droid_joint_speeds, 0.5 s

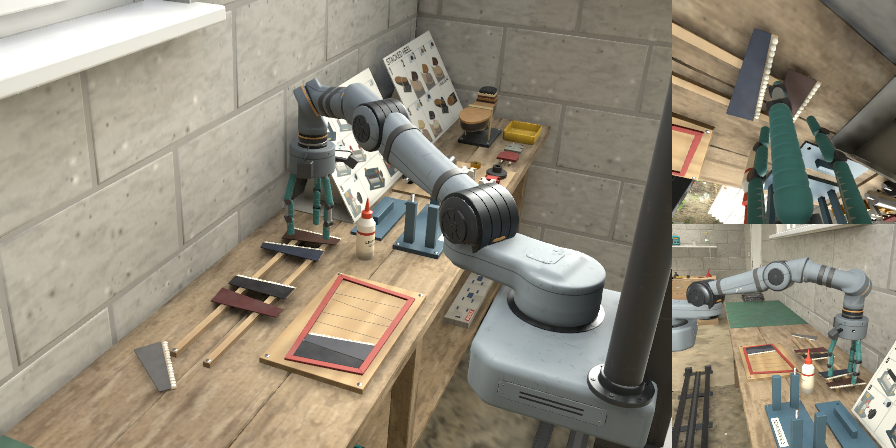R joints 15 16 67 36 -27 95 -132, 643 -298 45, -2 4 -100, 95 -32 -3, 78. Torso joints 722. Base. Camera -41 1135 855, 36 -82 -45, -91 -41 3

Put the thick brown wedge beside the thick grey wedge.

[-0.09, 0.12, 0.02, 0.11, 0.09, -0.18, 0.03, 0.39, 0.000, 0.000, 0.000, 0.000]
